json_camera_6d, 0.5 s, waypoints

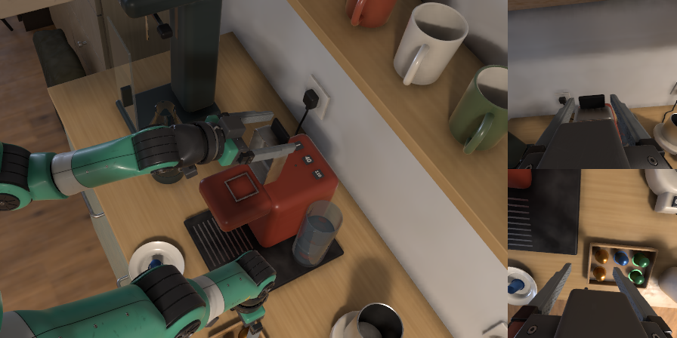R -30 303 1088, -11 54 83, 49 76 -43, 80. L 42 -66 975, 78 -15 61, 48 76 -43, 68. Base. Camera 1146, 11 -54 -83
{"right": {"position": [-0.030, 0.303, 1.088], "rotation": [0.867, -0.358, 0.348, 0.487, 0.761, -0.429], "gripper": 0.080}, "left": {"position": [0.042, -0.066, 0.975], "rotation": [0.400, -0.632, -0.664, 0.485, 0.761, -0.432], "gripper": 0.068}, "base": [0.000, 0.000, 0.000]}

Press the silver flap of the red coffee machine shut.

{"right": {"position": [-0.030, 0.303, 1.088], "rotation": [0.866, -0.358, 0.348, 0.487, 0.761, -0.429], "gripper": 0.080}, "left": {"position": [0.047, -0.068, 0.978], "rotation": [0.400, -0.632, -0.664, 0.485, 0.761, -0.432], "gripper": 0.028}, "base": [0.000, 0.000, 0.000]}
